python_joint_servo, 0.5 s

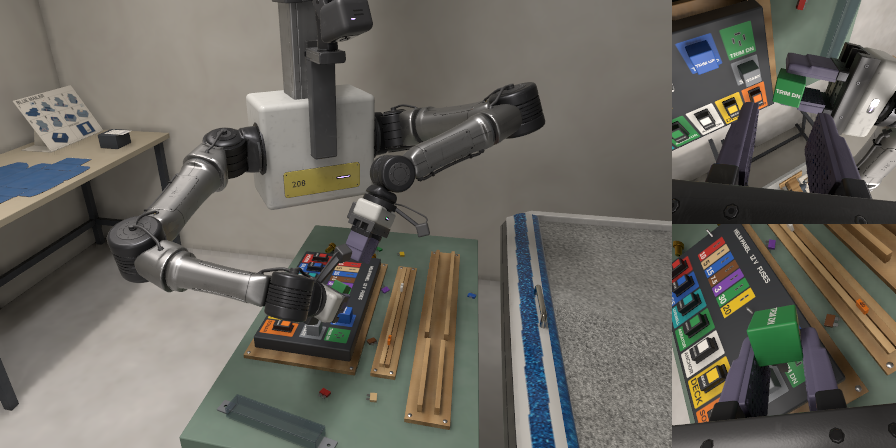R joints 76 40 -83 90 -44 80 -75, 480 -112 138, -54 65 -54, 82 54 -17, 27. L joints 111 23 -107 116 -93 43 136, 455 -52 214, 22 -52 -83, 56 -63 54, 39. Torso joints 325. Base. Camera 1258 -381 705, -85 30 -44, 35 94 -2
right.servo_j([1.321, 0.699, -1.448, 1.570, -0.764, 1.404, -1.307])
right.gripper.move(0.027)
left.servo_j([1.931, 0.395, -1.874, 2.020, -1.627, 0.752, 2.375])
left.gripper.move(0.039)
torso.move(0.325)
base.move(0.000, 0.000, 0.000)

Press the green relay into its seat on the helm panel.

right.servo_j([1.273, 0.675, -1.405, 1.542, -0.678, 1.422, -1.362])
right.gripper.move(0.000)
left.servo_j([1.903, 0.348, -1.903, 1.983, -1.677, 0.721, 2.406])
left.gripper.move(0.044)
torso.move(0.323)
